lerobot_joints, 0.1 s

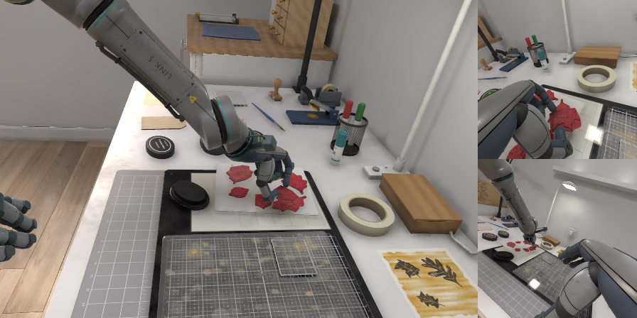R joints 151 62 30 129 -53 -16 11, 473 -61 241, 5 49 -87, 77 54 34, 93, tips 15 -10 122, 21 103 119, 4 105 123, -13 105 119, -28 101 98. L joints 116 -1 -14 72 -51 -21 134, 718 356 57, 40 -11 -91, -31 -95 -2, 10, tips 17 -26 104, 18 -69 105, 7 -33 77, -8 -30 69, -18 -31 61. Torso joints 741. Camera 745 -202 478, -18 82 -54, 96 27 9
{"right_j1.pos": 151.4, "right_j2.pos": 61.6, "right_j3.pos": 30.3, "right_j4.pos": 129.3, "right_j5.pos": -52.7, "right_j6.pos": -15.6, "right_j7.pos": 11.5, "right_grip.pos": 100, "right_thumb_x.pos": 14.8, "right_thumb_y.pos": -9.7, "right_thumb_z.pos": 122.0, "right_index_x.pos": 21.3, "right_index_y.pos": 103.4, "right_index_z.pos": 119.1, "right_middle_x.pos": 3.9, "right_middle_y.pos": 105.1, "right_middle_z.pos": 122.9, "right_ring_x.pos": -12.6, "right_ring_y.pos": 105.4, "right_ring_z.pos": 119.5, "right_little_x.pos": -28.4, "right_little_y.pos": 101.5, "right_little_z.pos": 98.4, "left_j1.pos": 116.0, "left_j2.pos": -1.5, "left_j3.pos": -14.4, "left_j4.pos": 71.8, "left_j5.pos": -50.7, "left_j6.pos": -20.8, "left_j7.pos": 134.1, "left_grip.pos": 11, "left_thumb_x.pos": 16.7, "left_thumb_y.pos": -25.6, "left_thumb_z.pos": 104.4, "left_index_x.pos": 17.7, "left_index_y.pos": -69.0, "left_index_z.pos": 105.1, "left_middle_x.pos": 6.8, "left_middle_y.pos": -33.0, "left_middle_z.pos": 76.7, "left_ring_x.pos": -8.0, "left_ring_y.pos": -29.8, "left_ring_z.pos": 68.5, "left_little_x.pos": -17.5, "left_little_y.pos": -30.9, "left_little_z.pos": 61.2, "t1.pos": 740.6}

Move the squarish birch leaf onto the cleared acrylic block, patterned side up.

{"right_j1.pos": 151.4, "right_j2.pos": 61.6, "right_j3.pos": 30.3, "right_j4.pos": 129.3, "right_j5.pos": -52.7, "right_j6.pos": -15.6, "right_j7.pos": 11.4, "right_grip.pos": 100, "right_thumb_x.pos": 14.8, "right_thumb_y.pos": -9.7, "right_thumb_z.pos": 122.0, "right_index_x.pos": 21.3, "right_index_y.pos": 103.4, "right_index_z.pos": 119.1, "right_middle_x.pos": 3.9, "right_middle_y.pos": 105.1, "right_middle_z.pos": 122.9, "right_ring_x.pos": -12.6, "right_ring_y.pos": 105.3, "right_ring_z.pos": 119.5, "right_little_x.pos": -28.4, "right_little_y.pos": 101.5, "right_little_z.pos": 98.4, "left_j1.pos": 115.0, "left_j2.pos": -3.1, "left_j3.pos": -9.4, "left_j4.pos": 67.9, "left_j5.pos": -46.8, "left_j6.pos": -25.5, "left_j7.pos": 131.6, "left_grip.pos": 7, "left_thumb_x.pos": 16.4, "left_thumb_y.pos": -28.2, "left_thumb_z.pos": 102.9, "left_index_x.pos": 18.0, "left_index_y.pos": -64.5, "left_index_z.pos": 103.6, "left_middle_x.pos": 6.8, "left_middle_y.pos": -33.1, "left_middle_z.pos": 76.9, "left_ring_x.pos": -8.2, "left_ring_y.pos": -29.6, "left_ring_z.pos": 66.7, "left_little_x.pos": -16.6, "left_little_y.pos": -31.1, "left_little_z.pos": 61.5, "t1.pos": 740.6}
